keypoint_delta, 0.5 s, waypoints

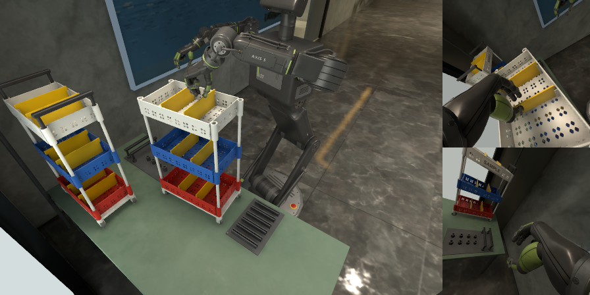R -234 539 1370, -24 95 -21, -90 -29 -31, 36, tips 15 21 124, 24 72 125, 7 72 125, -10 40 66, -22 39 60. L -82 402 780, -1 100 4, 87 3 -50, 17, tips 15 -31 124, 23 -63 125, 6 -62 125, -10 -40 61, -22 -39 56. Base. Camera 1002, -2 64 76, 100 2 0

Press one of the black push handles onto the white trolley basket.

R488585522511500499504511550t500500500i500500500m500500500r500500500l500500499 L604463437484501505489498495t501499500i500499500m501500500r500500505l501500503 B500500500
